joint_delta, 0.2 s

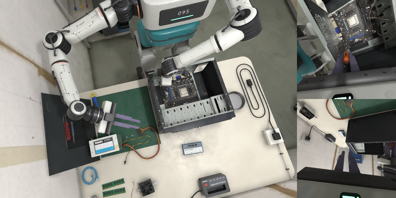R joints 80 77 -80 87 141 -61 -70, 531 -305 1019, 36 77 -53, -91 42 0, 16. L joints 115 -14 -121 91 -51 56 158, 302 -106 867, -15 0 -99, 95 -27 -15, 20. Torso joints 346. Base. Camera 609 -260 1802, -22 5 -97, 25 97 -1

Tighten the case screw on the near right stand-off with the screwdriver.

R500499500498500499499500 L524512510467519538500480 B500500500
